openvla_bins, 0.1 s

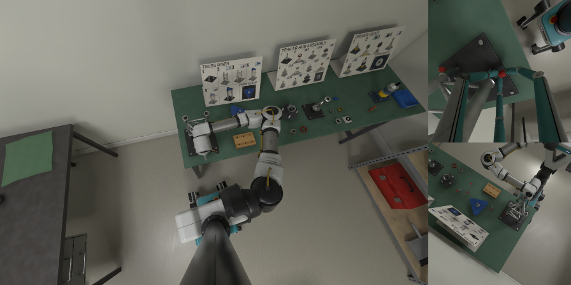R -69 55 1070, -5 15 99, -73 67 -14, 14, tips 0 -10 200, 17 11 199, -9 5 199. Base. Camera 1867, 0 -36 -93

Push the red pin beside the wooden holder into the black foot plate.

128 127 127 131 127 128 16 128 126 129 129 128 128 126 130 129 128 128 128
